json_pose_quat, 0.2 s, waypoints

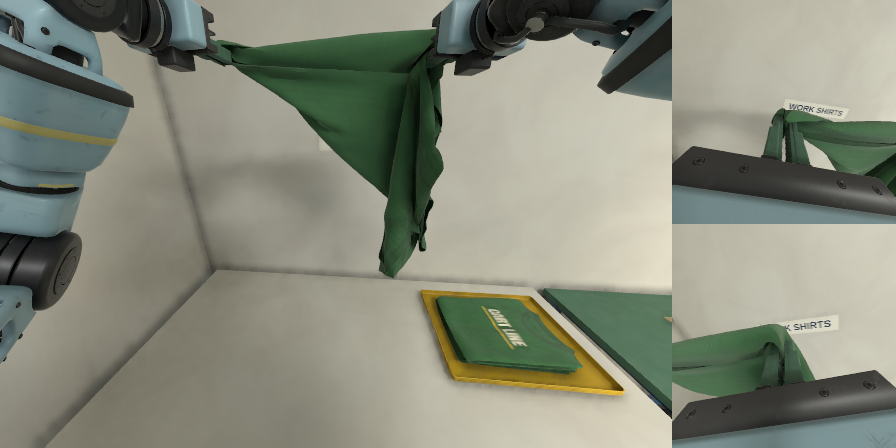R 591 -148 779, 98 20 -9, 20 -98 1, 4. L 583 236 787, 97 -21 -8, -21 -98 0, 6. Base. Head 3 24. Camera 106 5 675, 91 5 -41, 5 -100 0
{"right": {"position": [0.591, -0.148, 0.779], "rotation": [0.066, -0.733, -0.076, -0.673], "gripper": 0.004}, "left": {"position": [0.583, 0.236, 0.787], "rotation": [0.070, 0.731, -0.078, 0.674], "gripper": 0.006}, "base": [0.000, 0.000, 0.000], "head": [0.052, 0.420]}

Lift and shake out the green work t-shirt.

{"right": {"position": [0.590, -0.148, 0.779], "rotation": [0.067, -0.733, -0.075, -0.673], "gripper": 0.000}, "left": {"gripper": 0.007}}
